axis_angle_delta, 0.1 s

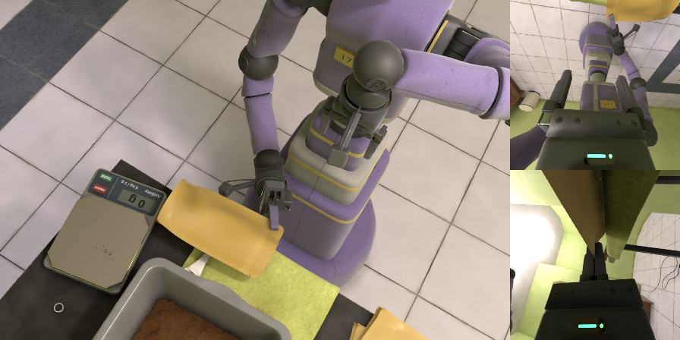R 356 -3 764, 82 52 25, 26 5 -96, 0. L 322 60 1119, 0 0 -100, 0 -100 0, 68. Camera 852 138 1910, -45 -18 -88, -52 85 9

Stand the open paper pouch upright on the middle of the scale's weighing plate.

right position: -0.1 0.1 1.0; rotation: 0.92 0.39 0.00 1.8
left position: 0.0 0.0 0.0; rotation: 0.03 -1.00 0.02 0.1
